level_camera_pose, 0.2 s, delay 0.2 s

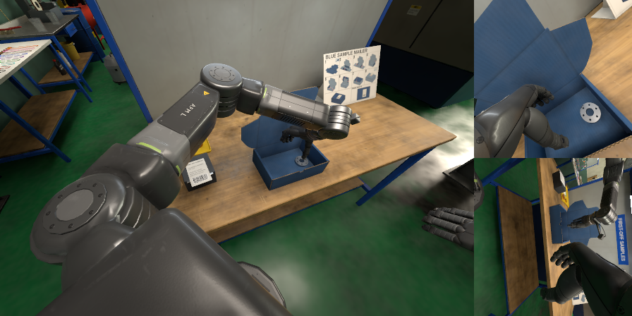R 503 427 120, 32 82 47, -83 0 56, 57, tips 15 11 125, 21 83 126, 4 83 125, -12 83 122, -28 86 109. L 227 462 452, 0 100 0, 34 0 -94, 82, tips 16 2 125, 21 -95 125, 4 -96 125, -13 -96 121, -27 -95 107. Base. Head 39 49. Camera 1434, -1 76 65, 100 1 0
R626607280532582547417500556057t500500500i500500500m500500500r500500500l500500500 L557615363500600500534500406082t500500500i500500500m500500500r500500500l500500500 B500500500 E500500

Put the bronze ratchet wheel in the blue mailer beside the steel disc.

L531615354500600500534500406082l500498499 E499500
